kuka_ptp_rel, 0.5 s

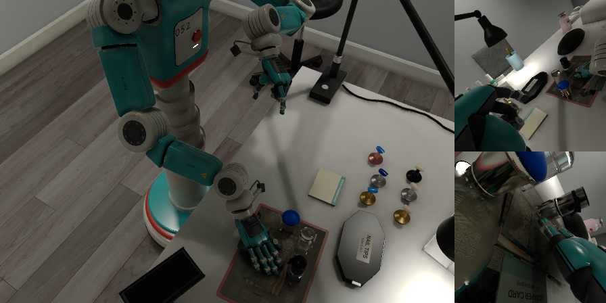R joints 38 25 -31 65 2 -51 39, 460 -227 737, 9 -16 -98, 96 -24 12, 21, tips 37 68 49, 17 95 63, 2 103 66, -11 95 64, -27 82 55. L joints 57 30 -62 131 27 -81 78, 330 -26 920, 10 -43 -90, -97 16 -18, 47, tips 10 7 80, 10 -70 80, 4 -29 49, -7 -26 44, -14 -26 40. Torso joints 316. Camera 611 -501 1469, -39 47 -79, 77 64 0

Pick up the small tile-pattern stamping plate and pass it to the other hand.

R: PTP_REL {A1 -6.30, A2 3.20, A3 1.12, A4 11.00, A5 -0.88, A6 -4.43, A7 2.20}
R: GRIP(18.0)
R: SET_index({index_x 0.1, index_y 1.3, index_z -0.3})
R: SET_middle({middle_x 1.6, middle_y -1.4, middle_z 1.3})
L: PTP_REL {A1 -0.01, A2 0.00, A3 0.00, A4 0.06, A5 -0.02, A6 -0.05, A7 0.02}
L: GRIP(46.9)
